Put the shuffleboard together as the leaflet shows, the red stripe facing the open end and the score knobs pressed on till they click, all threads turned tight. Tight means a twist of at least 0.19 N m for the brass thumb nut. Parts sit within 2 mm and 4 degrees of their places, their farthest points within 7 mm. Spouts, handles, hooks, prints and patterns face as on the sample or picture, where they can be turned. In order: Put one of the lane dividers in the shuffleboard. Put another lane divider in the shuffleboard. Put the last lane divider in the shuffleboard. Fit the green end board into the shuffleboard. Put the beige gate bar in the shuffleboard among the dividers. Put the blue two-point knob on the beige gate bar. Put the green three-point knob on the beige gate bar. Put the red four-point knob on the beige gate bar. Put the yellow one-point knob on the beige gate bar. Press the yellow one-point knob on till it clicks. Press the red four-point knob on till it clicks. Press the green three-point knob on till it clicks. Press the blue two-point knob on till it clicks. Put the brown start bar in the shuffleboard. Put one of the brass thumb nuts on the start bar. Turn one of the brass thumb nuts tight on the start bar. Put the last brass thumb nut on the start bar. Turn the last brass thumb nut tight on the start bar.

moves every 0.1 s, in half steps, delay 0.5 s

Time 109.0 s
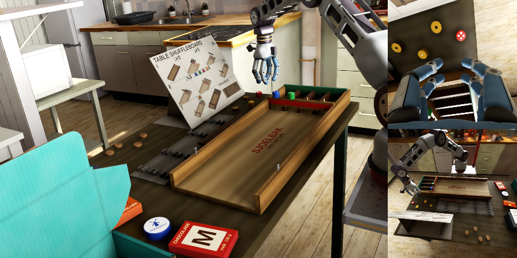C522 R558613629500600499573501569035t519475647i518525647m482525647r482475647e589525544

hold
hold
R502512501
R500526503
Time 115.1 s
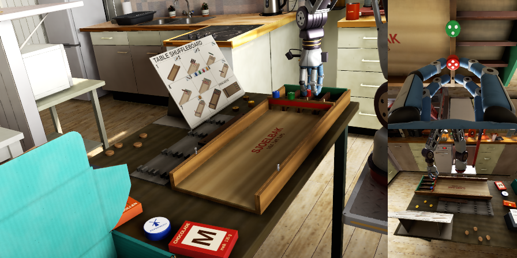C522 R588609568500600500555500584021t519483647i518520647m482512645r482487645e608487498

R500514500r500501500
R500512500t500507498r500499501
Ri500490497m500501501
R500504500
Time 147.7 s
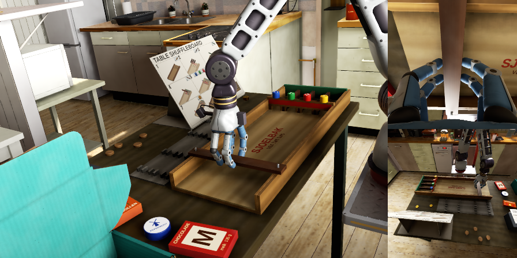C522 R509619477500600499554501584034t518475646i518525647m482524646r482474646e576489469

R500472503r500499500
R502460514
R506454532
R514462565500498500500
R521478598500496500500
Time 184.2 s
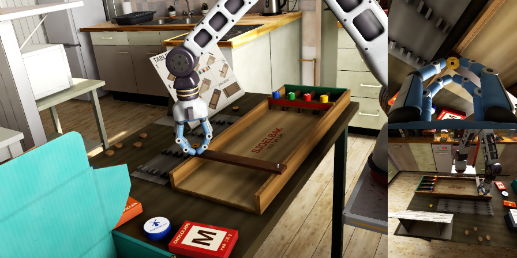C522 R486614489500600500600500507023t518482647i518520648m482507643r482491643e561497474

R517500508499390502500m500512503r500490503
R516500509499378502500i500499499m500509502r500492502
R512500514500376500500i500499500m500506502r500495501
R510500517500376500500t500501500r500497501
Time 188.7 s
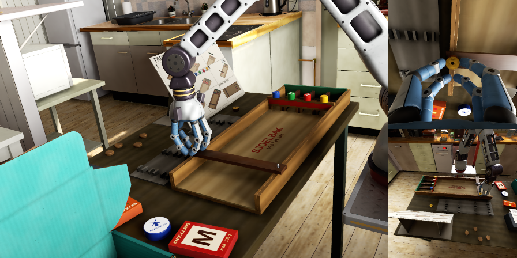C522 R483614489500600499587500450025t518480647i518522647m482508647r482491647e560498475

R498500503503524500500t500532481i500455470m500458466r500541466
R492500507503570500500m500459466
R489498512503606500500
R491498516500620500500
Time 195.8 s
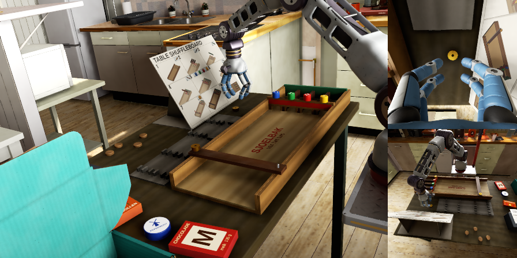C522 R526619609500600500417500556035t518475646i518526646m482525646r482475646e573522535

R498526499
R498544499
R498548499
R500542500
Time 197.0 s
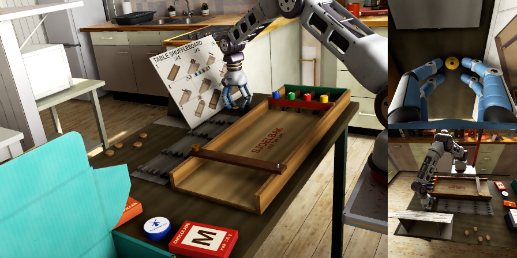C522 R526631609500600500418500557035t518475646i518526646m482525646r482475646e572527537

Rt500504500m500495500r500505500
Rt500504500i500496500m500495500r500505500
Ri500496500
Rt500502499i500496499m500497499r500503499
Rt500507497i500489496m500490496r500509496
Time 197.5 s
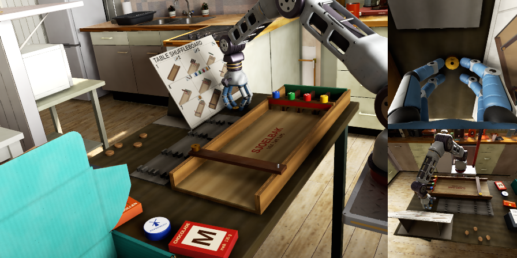C522 R526631609500600500418500557027t518479646i518522646m482522646r482478646e572527537

Rt500512495i500482493m500484493r500516493
Rt500513495i500481493m500485494r500515494
R500492500t500514495i500480492m500490496r500510496
R500480500
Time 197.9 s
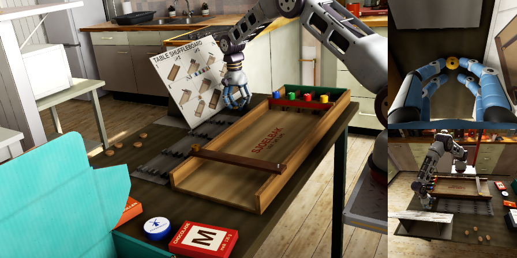C522 R526631609500600500418500557022t518481647i518520647m482517646r482483646e572527537

R501458498500496500500
R501432496500492500500
R501408486500482500500
R501390468500466500500
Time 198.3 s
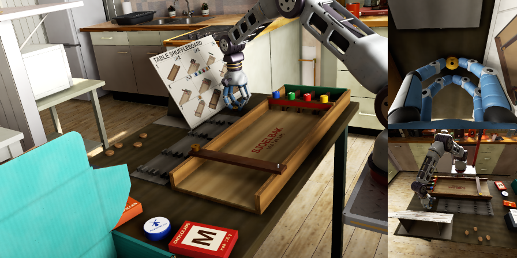C522 R526631609500600500418500557020t518482646i518518646m482506642r482494642e572527537

R502398447500450500500
R503420425500438500500
R504452401498426499500
R507476380498416499500
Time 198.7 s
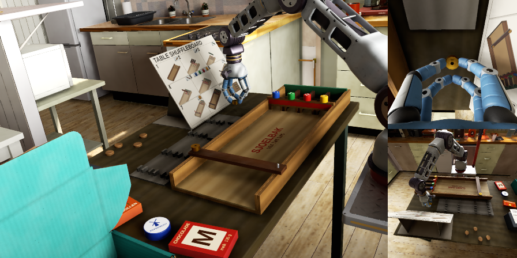C522 R526618608500600500414500552020t518482646i518518646m482506642r482494642e574521534

R507494363497408500500
R508500356497406500500
R509500354498404499500
R507500353498402499500
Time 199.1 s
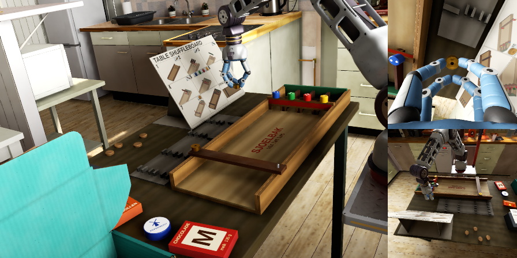C522 R526602597500600501402500520020t518482646i518518646m482506642r482494642e577511525

R509500354497402500500
R506500355497402500500
R508498356498404499500
R506498355498404499500
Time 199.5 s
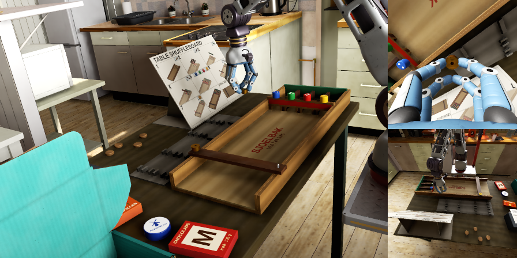C522 R528601569500600500409500458020t518482646i518518646m482506642r482494642e582497507

R509500354497402500500
R509500354497402500500
R509500354499402502500
R506500355498404499500
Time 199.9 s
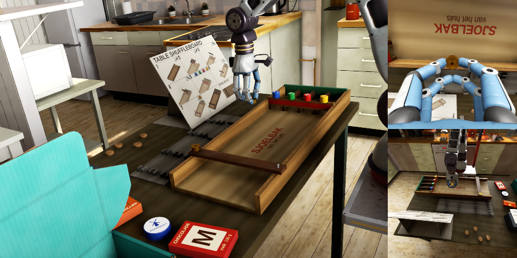C522 R530601540500600501456500410020t518482646i518518646m482506642r482494642e589488490

R506500355498404499500
R505500356498404499500
R508498359497412500500
R506502365497428500500
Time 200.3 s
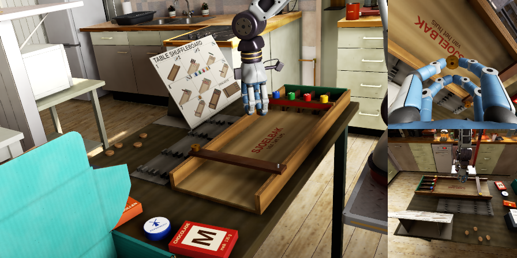C522 R532601511500600501522501402020t518482646i518518646m482506642r482494642e598483475

R505508376497448500500
R503520392498468499500
R503530420498484499500
R500540450
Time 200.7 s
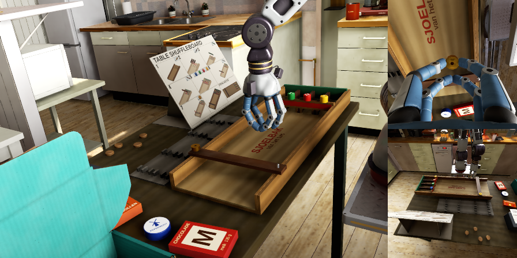C522 R533601482500600501578501437020t518482646i518518646m482506642r482494642e606481466

R500536477
R498526493
R498512499
hold
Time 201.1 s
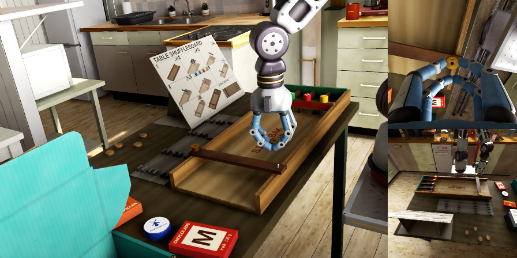C522 R535604458500600501594500466020t518482646i518518646m482506642r482494642e608481462

hold
hold
hold
hold
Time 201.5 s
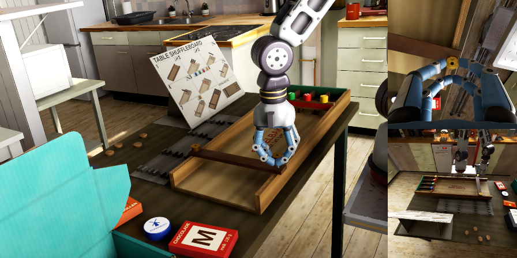C522 R535610453500600501594500467020t518482646i518518646m482506642r482494642e603481461

R502502501499500502500
R504504501
R504504501
R502504501502500501500
R500506500
R500508500
R500508500
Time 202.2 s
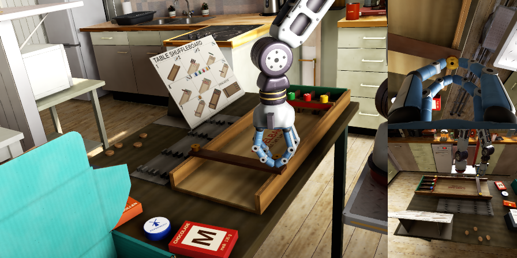C522 R535610453500600500594500467020t518482646i518518646m482506642r482494642e602481461

R500508500
R500510500
R500510500
hold
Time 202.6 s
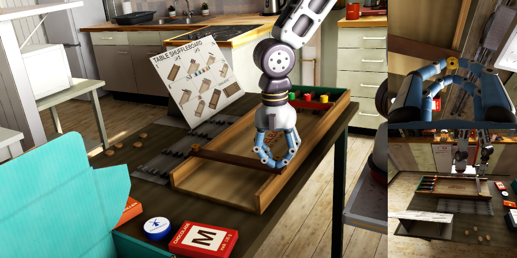C522 R536611454499600500594501467020t518482646i518518646m482506642r482494642e602481461

hold
R494502505500548500500
R488502509498596499500
R486502512498622499500
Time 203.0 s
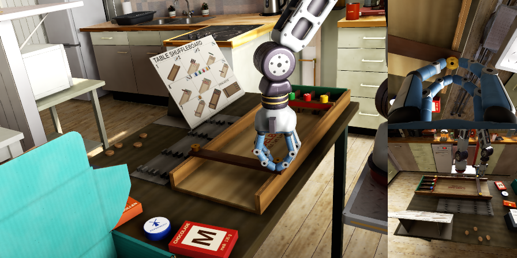C522 R536613454499600500594501467020t518482646i518518646m482506642r482494642e601482461

R489502514500626500500
R492502517500626500500
R497502518500626500500
R501502518500626500500
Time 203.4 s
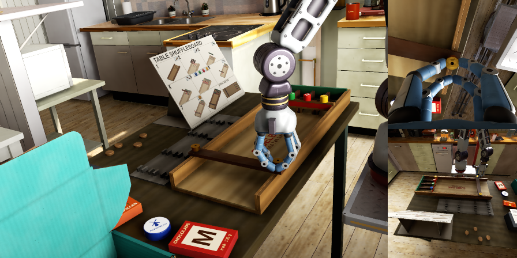C522 R535613454499600501591501458019t518483646i518518646m482506642r482494642e600482461

R504502518502626501500
R508502516500626503500
R512502514499626502500
R516502512499626502500
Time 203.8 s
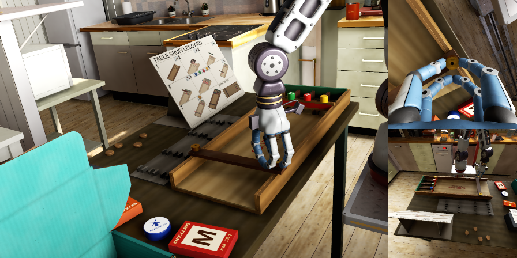C522 R533613457500600500529500404019t518483646i518518646m482506642r482494642e598482461

R516504509500626500500
R519502504500626500500
R519502502500626500500
R518502496500626500500
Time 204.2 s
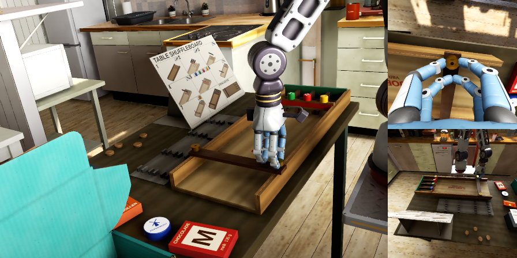C522 R533613460499600501446500416019t518482646i518518646m482506642r482494642e599482462

R518502493500626500500
R516504489500626500500
R514504485500626500500
R510502483500624500500
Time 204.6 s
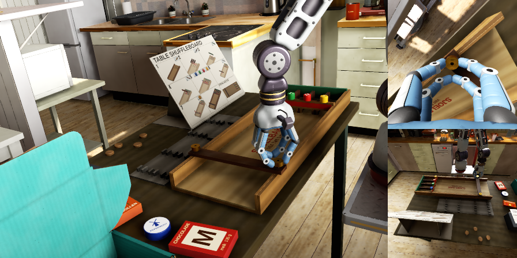C522 R537614462499600500401499486019t518482646i518518646m482506642r482494642e601482463

R506502482502624501500
R502502481500624500500
R497502480500626500500
R493504482500626500500
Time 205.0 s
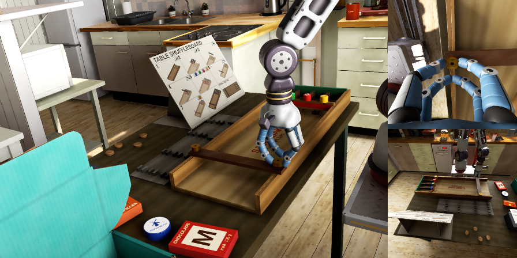C522 R540614461499600500433500574019t518483646i518518646m482506642r482494642e605481462

R490504483500624500500
R488502486500624500500
R486502489500618500500
R489502494500578500500
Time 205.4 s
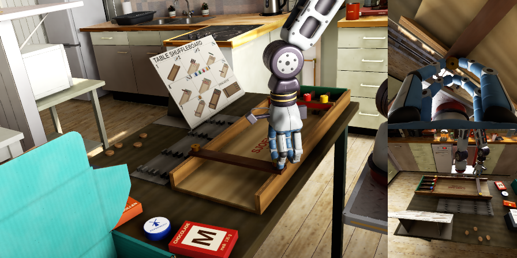C522 R541614458499600500501500600019t518483646i518518646m482506642r482494642e606481462

hold
R498502499500506500500
hold
hold
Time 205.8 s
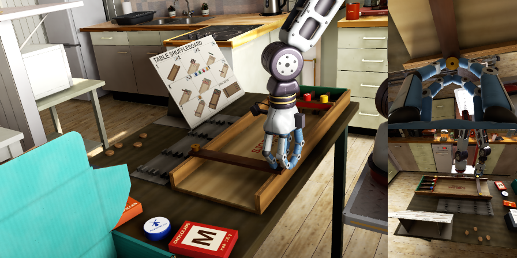C522 R540614455499600500576500565019t518483646i518518646m482506642r482494642e604481461

hold
Rt500507498i500490497m500496499r500504499
R500502500500498500500t500501500i500499500m500499500r500501500
R500502500500496500500t500499500i500501500m500501500r500499500
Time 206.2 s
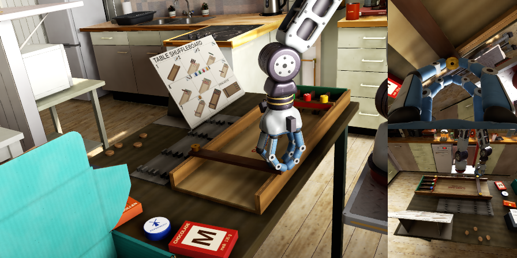C522 R539614454499600501594501535019t518483646i518518646m482506642r482494642e603481461

R500504500498494499500
R502504501498488499500t500499500m500501500r500499500
R503502502500474500500t500499500i500501500m500501500r500499500
R509502504500438500500t500495500i500504500m500504500r500496500
R512502507500402500500t500495500i500505500
R513500512500380500500t500497500
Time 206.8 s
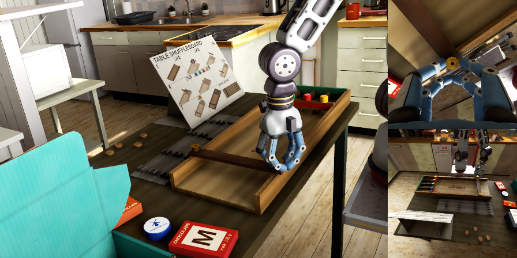C522 R539614454499600501593501536023t518481646i518520646m482507643r482493643e603481461

R511500516500376500500t501500500i500501500m500508502r500493502
R506500519500376500500t500501500i500499500m500510503r500491503
R501500518501376498500m500509503r500491503
R498500519501374498500m500506502r500493502
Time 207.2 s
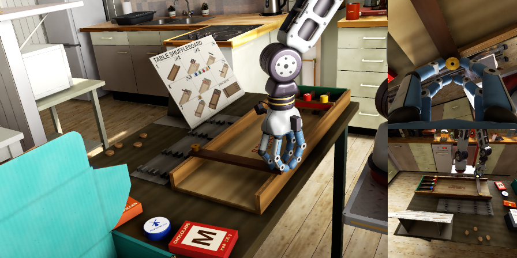C522 R540614454499600500579500561028t518478646i518522646m482509643r482490642e603481461

R494500518501374498500t500499500m500504501
R492500517498376499500
R488500513498376499500
R484500511500376500500
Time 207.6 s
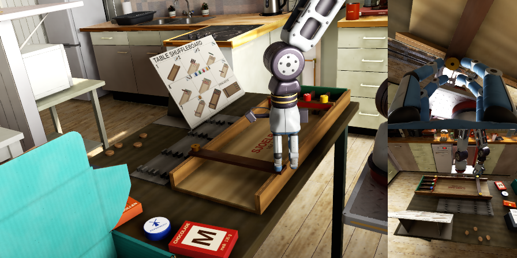C522 R541614458499600500506500600031t518477646i518524646m482518645r482482645e605481462

R481500508500376500500
R482500504500376500500
R480500500500376500500
R482498494500376500500
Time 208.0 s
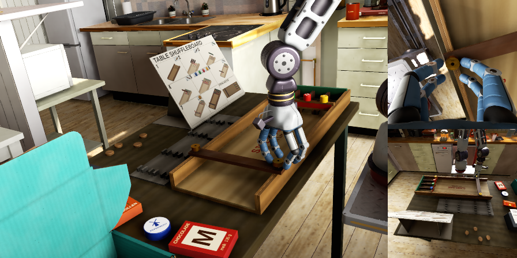C522 R540614461500600500428500569031t518476646i518524646m482523646r482477646e604481462

R483500492500374500500
R487500488500374500500
R488500486500376500500
R490500483500376500500
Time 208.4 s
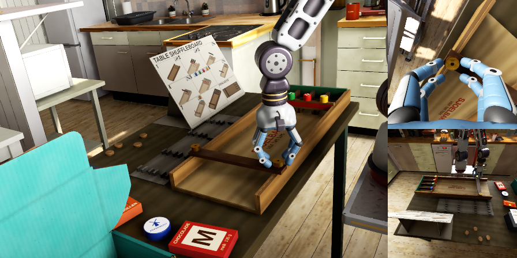C522 R537614462499600500400499491031t518476646i518524646m482523646r482477646e601482463

R493500482500376500500
R499500482500376500500
R503500482500376500500
R508500483500376500500
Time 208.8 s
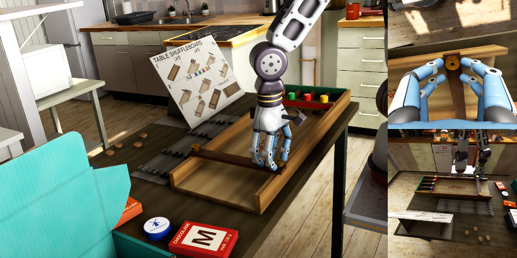C522 R534614460499600500442500418031t518476646i518524646m482523646r482477646e599482462

R512500484500376500500
R515500486500376500500
R514500491500384500500
R509500494500424500500
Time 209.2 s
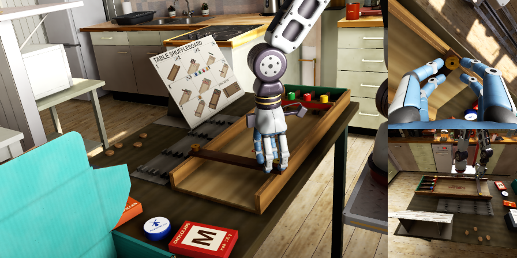C522 R533614457499600500524500403031t518476646i518524646m482523646r482477646e598482461

R504500498500468500500
hold
hold
R500500500500502500500t500501500m500499500r500501500
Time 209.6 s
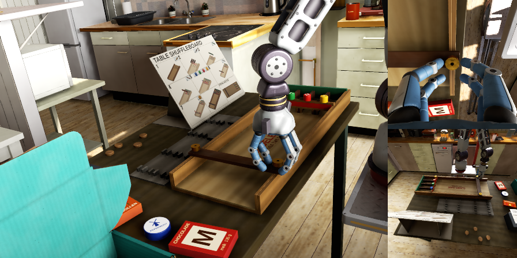C522 R535614454499600500589501454031t518476646i518524646m482523646r482477646e599482461

R500498500501504498500t500504500i500496500m500496500r500504500
R500498500501508498500
R497498500500516500500t500504500m500496500r500504500
R492500504500554500500t500504500i500496500m500496500r500504500
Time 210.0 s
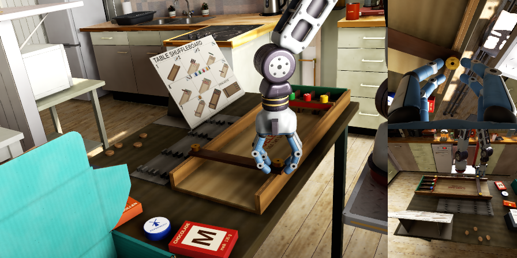C522 R536614453499600500597501477031t518476646i518524646m482523646r482477646e600482461

R487500508500596500500t500504500
R486500512500620500500t500502499
R489500514500624500500t500506498i500490497m500491497r500508497
R492500517500626500500t500512495i500483493m500485493r500515493
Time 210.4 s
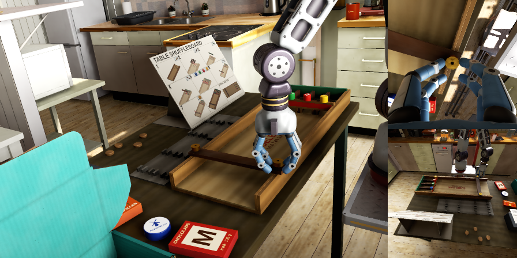C522 R536614453500600500596500473025t518480646i518521646m482520646r482480646e600482461

R496500519502626501500t501513494i500482492m500484493r500516493
R500500520502626501500t501515494i500481492m500489495r500511495
R504500518500626500500r500508498
R510500517500626500500t500514495m500492497
